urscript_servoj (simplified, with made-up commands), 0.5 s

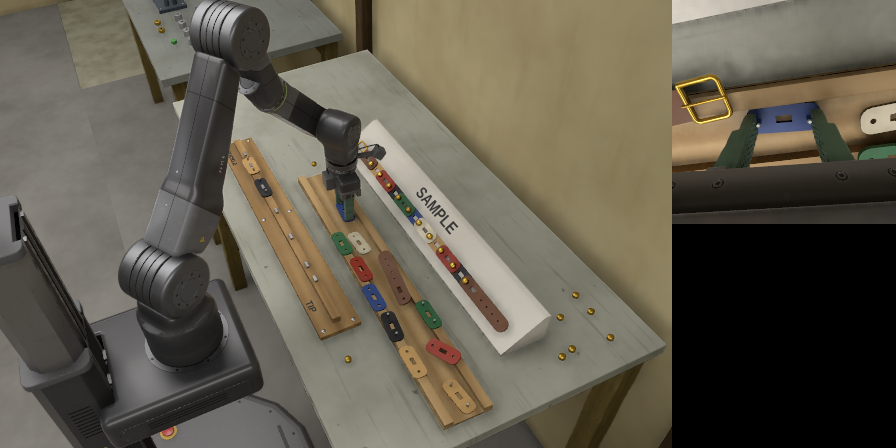R joints -33 45 93 0 42 37, 497 202 23, 0 0 -100, -9 -100 0, 52. Torso joints 477. Base. Camera 83 -791 1020, 26 67 -70, 91 -41 -5
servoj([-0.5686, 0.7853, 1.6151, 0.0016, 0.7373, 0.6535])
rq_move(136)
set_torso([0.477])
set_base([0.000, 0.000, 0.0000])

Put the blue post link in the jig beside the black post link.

servoj([-0.5886, 0.7170, 1.6292, 0.0004, 0.7916, 0.6695])
rq_move(158)
